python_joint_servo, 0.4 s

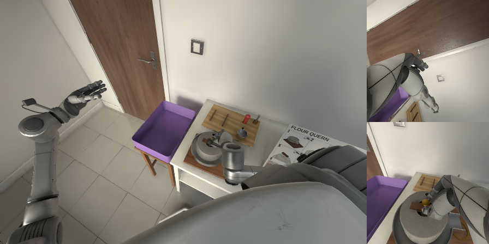R joints -11 53 -48 131 -26 -79 133, 405 -323 168, 43 22 -88, 54 -84 5, 7, tips 16 35 133, 17 67 135, 7 48 67, -11 46 60. L joints 24 19 -2 85 -87 50 -136, 675 96 445, 0 -98 17, -96 5 29, 104, tips 9 10 133, 25 -112 135, 7 -113 135, -11 -113 131. Torso joints 924. Camera 121 -30 816, 56 -25 -79, -41 -91 0
right.servo_j([-0.199, 0.931, -0.843, 2.284, -0.454, -1.385, 2.321])
right.gripper.move(0.007)
right.move_thumb(0.016, 0.035, 0.133)
right.move_index(0.017, 0.067, 0.135)
right.move_middle(0.007, 0.048, 0.067)
right.move_ring(-0.011, 0.046, 0.060)
left.servo_j([0.422, 0.336, -0.038, 1.480, -1.514, 0.880, -2.375])
left.gripper.move(0.104)
left.move_thumb(0.009, 0.010, 0.133)
left.move_index(0.025, -0.112, 0.135)
left.move_middle(0.007, -0.113, 0.135)
left.move_ring(-0.011, -0.113, 0.131)
torso.move(0.924)

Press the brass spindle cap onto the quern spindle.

right.servo_j([-0.195, 0.920, -0.848, 2.259, -0.451, -1.373, 2.322])
right.gripper.move(0.000)
right.move_thumb(0.020, 0.068, 0.119)
right.move_index(0.023, 0.033, 0.119)
right.move_middle(0.007, 0.049, 0.068)
left.servo_j([0.426, 0.336, -0.039, 1.476, -1.514, 0.880, -2.375])
